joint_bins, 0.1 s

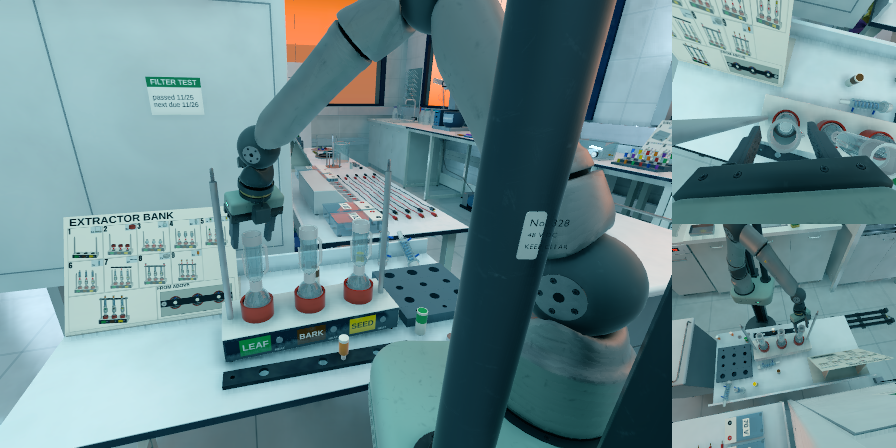R joints -39 29 21 105 -33 32 46, 390 456 270, 28 21 -94, 58 -82 -1, 66. Torso joints 567. Base. Camera -281 272 569, 93 0 -36, 0 -100 1

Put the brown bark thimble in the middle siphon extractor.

131 122 132 129 132 133 124 152 128 128 128 128
